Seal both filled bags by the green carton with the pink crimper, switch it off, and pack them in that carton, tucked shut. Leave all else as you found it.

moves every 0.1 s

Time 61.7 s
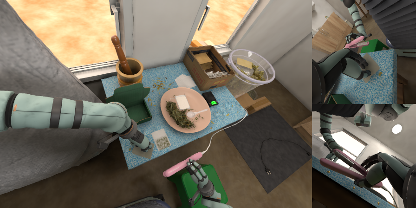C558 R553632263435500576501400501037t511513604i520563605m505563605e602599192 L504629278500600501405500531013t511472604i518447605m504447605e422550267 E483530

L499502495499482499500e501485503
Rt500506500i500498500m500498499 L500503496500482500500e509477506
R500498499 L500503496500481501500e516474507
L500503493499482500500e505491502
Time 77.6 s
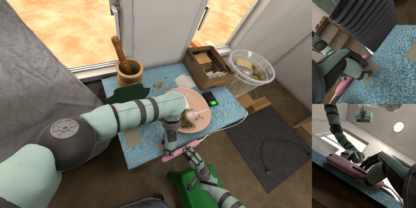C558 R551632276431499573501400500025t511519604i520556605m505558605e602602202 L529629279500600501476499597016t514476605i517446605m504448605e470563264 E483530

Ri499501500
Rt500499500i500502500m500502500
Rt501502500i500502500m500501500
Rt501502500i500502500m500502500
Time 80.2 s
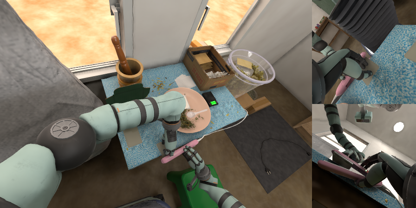C558 R551632276431500573501400500037t511512604i520562605m506563605e602602202 L529629279500600501476499597016t514476605i517446605m504448605e470563264 E483530

Ri500497500
hold
hold
hold
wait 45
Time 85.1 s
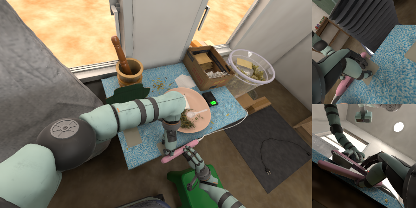C558 R551632276431500573501400500037t511512604i520562605m506563605e602602202 L529629279500600501476499597016t514476605i517446605m504448605e470563264 E483530

hold
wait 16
R505499490
R511499481
R513498478
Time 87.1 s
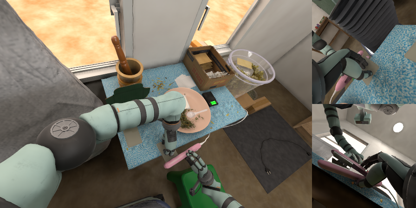C558 R553632272431500573501400500037t511513604i520562605m506563605e603601199 L529629279500600501476499597016t514476605i517446605m504448605e470563264 E483530

R512498480
R507499488
R501499496
hold
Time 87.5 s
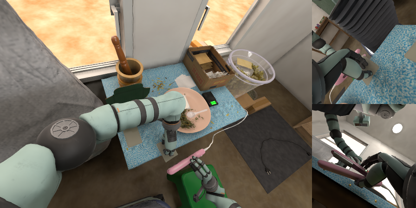C558 R556632266431500573501400500037t511513604i520562605m506563605e605599196 L529629279500600501476499597016t514476605i517446605m504448605e470563264 E483530

hold
hold
Rt500509499i500497499m499496499
Rt500519496i499492498m499491497
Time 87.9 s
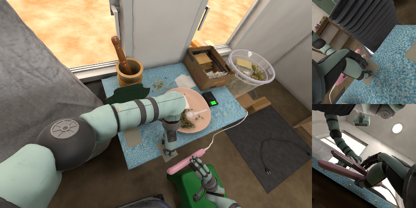C558 R556632266431500573501400500035t510513604i520561605m505562605e605599196 L529629279500600501476499597016t514476605i517446605m504448605e470563264 E483530

Rt502530492i498486496m499486495
Rt503530491i498486496m499486495
Rt503527491i499486496m500485495
Rt502519495i499490498m500488497
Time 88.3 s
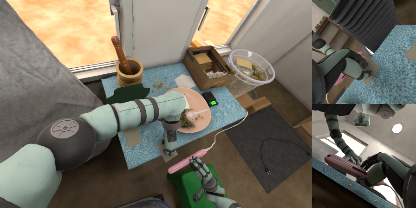C558 R556632266431500573501400500024t510520604i520555604m505558604e605599196 L529629279500600501476499597016t514476605i517446605m504448605e470563264 E483530

Rt502518495i499492498m500490497
Ri499493499
hold
hold
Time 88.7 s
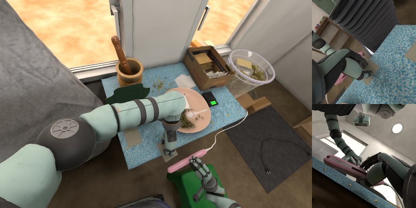C558 R556632266431500573501400500024t510519604i520555605m505558604e605599196 L529629279500600501476499597016t514476605i517446605m504448605e470563264 E483530

R517484507 L497503499498494500500
R533469514 L494504501498486500500
R536464519497502497500t503523493i499491497m500489496 L492504502498484499500
R534465524494503494500t504526491i498490496m500488495 L491504502499484499500
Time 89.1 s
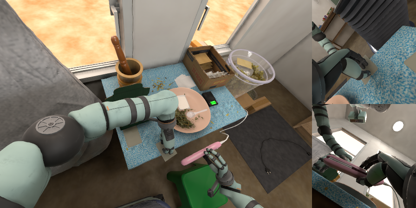C558 R570620274432504574497400504024t510519604i520555605m505558604e613591195 L527629280500600499458501591013t511472604i517446605m504447605e463564266 E483530

R529470527492505491500t504529490i498488496m499486495 L492504503499483500500
R525474528489506489500e527466504 L492504503499483500500
R523477528488507489500e525465506 L492504503500483500500
R522479529487508489500 L491504503500483500500
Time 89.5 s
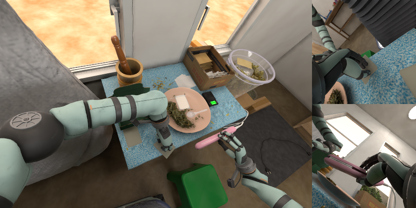C558 R581610286441528576482404521024t510520604i520555605m504558604e626575197 L525629282500600499436501577012t511471604i517445605m504447605e453564267 E483530

R522482528486508490500 L491504503500484500500e481500501
R521485527485508492500 L492504503500484500500
R520486527485509493500 L493504503500483500500
R520487527485510493500 L493504502500483500500
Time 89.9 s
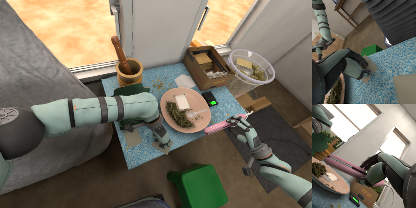C558 R590605297453549574476413542024t510520604i520555605m504558604e633562200 L523629283501600499420501561012t512471604i518445605m504447605e444563268 E483530

R520489526485510494500 L495504500500483500500
R520492526484510495500 L497504498499482501500
R520493526484510496500 L498504497499482501500
R520494526485511496500 L499504496500482500500
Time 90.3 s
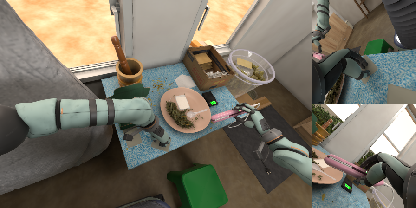C558 R599602309467569565477428565024t510520604i520555605m504558604e636554204 L522629283500600499407501537012t511471604i518446605m504447605e438561268 E483530

R519496526485512497500 L499504496500482500500e493491502
R519497525485512498500 L500504495500482500500e496488503
R519498524485512499500 L500504495500482500500
R519499523485512500500 L500504495499482500500
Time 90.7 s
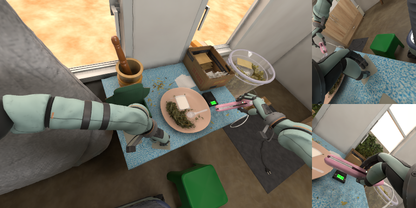C558 R607603320479583551488446583024t510520604i520555605m504558604e635560209 L522629283500600500400500510012t509473604i518447604m504448604e436554270 E483530

R519500523486513501500 L501504495499482500500
R518501523487514502500 L501504494499482500500
R517503522487514503500 L501504493499483500500
R516504520487513504500 L501504494500483500500
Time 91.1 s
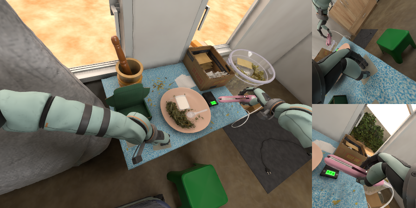C558 R616605330484593534510467594024t510520604i520555605m504558605e634566219 L523629281500600499402500480013t508473604i517447604m504448604e436550271 E483530

R515503519489514506500 L501504495500482500500m500499501
R515504518490514507500 L502504496500481500500
R515505517490514507500 L502504496500481500500i500499501
R514506516490514507500 L502504496500482499500
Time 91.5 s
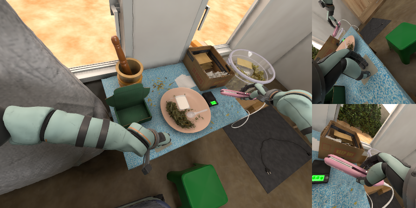C558 R623608338479595522533485593024t510520604i520555605m504558605e634564231 L524629281500600499411500454013t509473604i517448605m504448605e434559268 E483530

R513510516490513507500 L502504497500482499500
R512515515491512507500 L502504498500481500500e505518495
R508522509494508504500 L502504498500481500500i500499500
R503525503497503501500 L502504498500482500500m500500501
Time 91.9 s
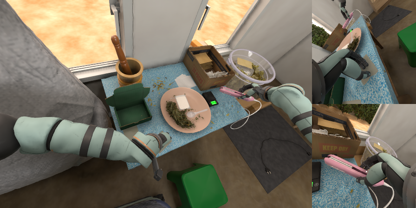C558 R627617343474595514547500589024t510520604i520555605m504558605e631565242 L525629280500600499427500431013t509474604i517448605m504448605e435565266 E483530

R500516500 L499504500500482500500
L496504503500483500500
L497504502500489500500
L498504500
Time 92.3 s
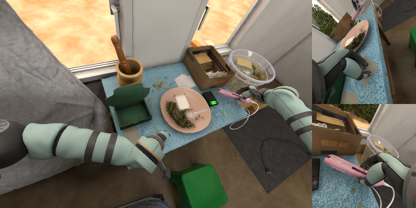C558 R627620343474595514547500588024t510520604i520555605m504558605e630567243 L524629281500600499442499419013t511474604i517447605m504449605e437570264 E483530

hold
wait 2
L497504502500493500500
L494504505500485500500
L493504507501482500500e505510496
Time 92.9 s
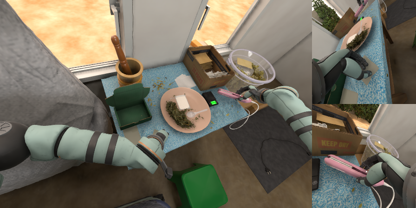C558 R627620343474595514547500588024t510520604i520555605m504558605e630567243 L523629283500600498451499413014t514475605i517447605m504449605e437572264 E483530

L493504507501482500500e506509496
L493504507500483500500e506510495
L493504507500483500500e507510495
L493504507501482501500
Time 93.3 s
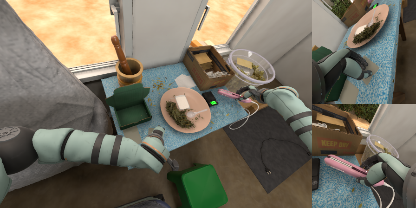C558 R627620343474595514547500588024t510520604i520555605m504558605e630567243 L521629286501600498475498403014t514475605i517447605m504450605e440574262 E483530

L492504507501482501500
L492504507501483500500
L492504508501483500500
L492505508500482501500e510507496
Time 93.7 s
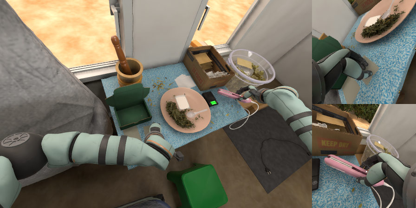C558 R627620343474595514547500588024t510520604i520555605m504558605e630567243 L518629289501600499498499400014t514475605i517447605m504450605e443578260 E483530

L493505507500483501500
L495505504501490501500
L497503501
L497494501501504500500
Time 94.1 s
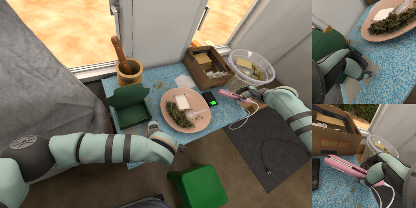C558 R627620343474595514547500588024t510520604i520555605m504558605e630567243 L516629292501600498517498401016t513477605i517447605m504450605e445579260 E483530

L497485501501511500500
L499483500501515500500m500499500
R500497498 L499488499501517500500t500501500i500498501m500497500
L498493499500518500500
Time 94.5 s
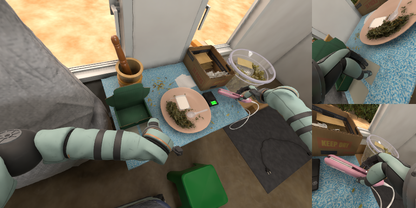C559 R627620343474595514547500588024t510520604i520555605m504558605e630567242 L516624292500600499499499400014t513475605i517447605m504448605e440575262 E483530

L498495500500518499500e484488505
L498495501500518499500
L498496501500518500500
L498496500500518500500
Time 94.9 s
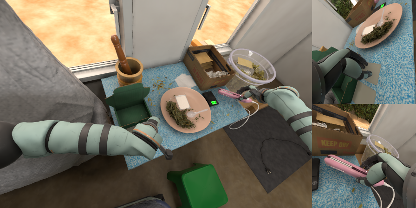C559 R627620343474595514547500588024t510520604i520555605m504558605e630567242 L515622292500600499468499405018t513476605i517445606m504445606e433570263 E483530

L498496500500518499500
L498496500500518499500
L498497500500518500500
L498497501500518500500
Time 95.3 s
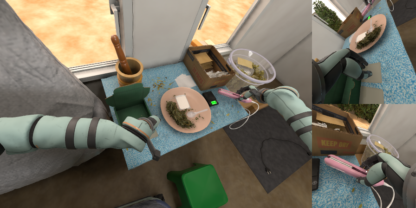C559 R627620343474595514547500588024t510520604i520555605m504558605e630567242 L514621293500600500443500418018t513476605i517445606m504445606e427566263 E483530

L498497501499518500500e493487502
L498497500499518500500
L498496500500517499500t500502500i500498500m500498500
R499498499 L498496500500518499500t500508500i500493500m500493500
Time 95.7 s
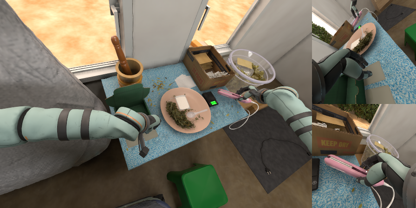C558 R627620343474595514547500588024t510520604i520555605m504558605e630567242 L514621294500600499425499434018t513476605i517445606m504445606e424561264 E483530

L498495500500518500500t500513500i500488500m500487500
L498492500500517500500t500516500i500484500m500485500
L499488500500515500500t500518500i500483500m500483500
L499492500500509500500i500487500m500487500
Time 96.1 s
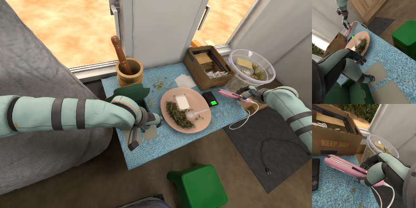C558 R627620343474595514547500588024t510520604i520555605m504558605e630567242 L513618294500600499410500456046t513490605i517431606m504431606e423555266 E483530

L499497499i500493499
hold
hold
hold
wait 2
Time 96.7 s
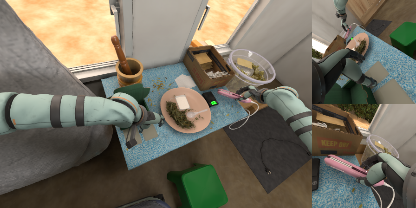C558 R627620343474595514547500588024t510520604i520555605m504558605e630567242 L513617294500600499408500460067t513501605i518421605m504421606e423554266 E483530

R500496498
hold
hold
hold
R502508498504504506500
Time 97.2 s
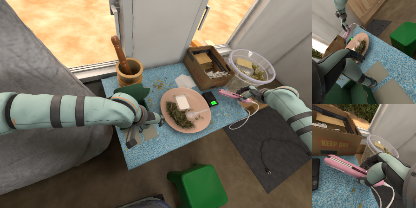C558 R627620343474595514547500588024t510520604i520555605m504558605e630567242 L513617294500600499408500460067t513501605i518421605m504421606e423554266 E483530

R505518498506508511500
R504517498504506508500
R501512499 L500498499
R499505499
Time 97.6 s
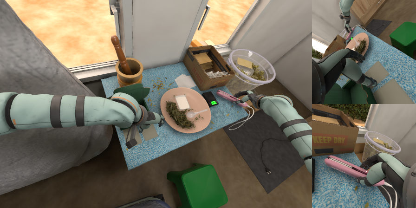C558 R628627343465591522553500585024t510520604i520555605m504558605e627573240 L513617294500600499408500460067t513501605i518421605m504421606e423554266 E483530

Rt502522493i499491498m500490497
Rt501508498i500497499m500496499
Rt500499500i500501500m500501500
Rt500499500m500501500
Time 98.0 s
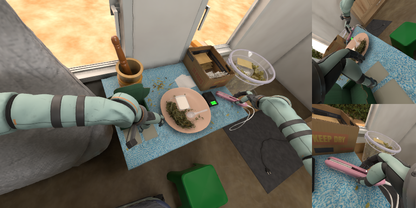C558 R628628343465591522553500585026t510519604i520557605m504559605e627574240 L513617294500600499408500460067t513501605i518421605m504421606e423554266 E483530

Rt500498500i500501500m500501500
Rt500499500i500501500m500501500
Rt501497500i500504500m500504500
Rt502492500i499510500m500511500
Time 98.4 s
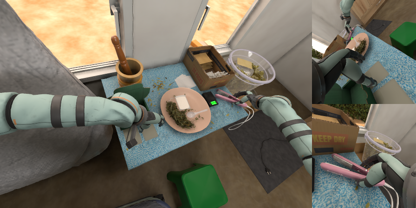C558 R628628343465591522553500585037t510513604i521562606m504564605e627574240 L513617294500600499408500460067t513501605i518421605m504421606e423554266 E483530

Rt503487499i499517499m501518499
Rt503488499i499515498
Rt501495500i500506499m501505500
Rt500500501m500498500
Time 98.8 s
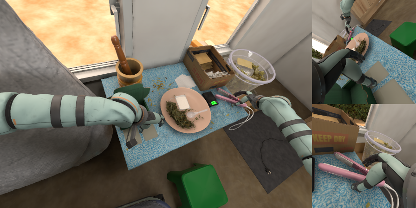C558 R628628343465591522553500585066t513500604i520578604m505580605e627574240 L513617294500600499408500460067t513501605i518421605m504421606e423554266 E483530

Rt500502501i500498501m500496501
Rt500502500i500498501
hold
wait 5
R500496499
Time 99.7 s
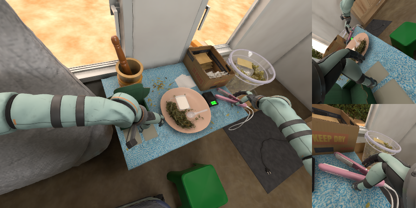C558 R628628343465591522553500585060t513503604i520575605m505576605e627574240 L513617294500600499408500460067t513501605i518421605m504421606e423554266 E483530

R504488497
R507479494
R508475493
R507477494
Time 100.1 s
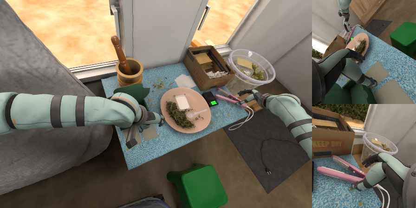C558 R631621341465591522553500585060t513503604i520575605m505576605e630569238 L513617294500600499408500460067t513501605i518421605m504421606e423554266 E483530

R504485496
R501494498
hold
hold
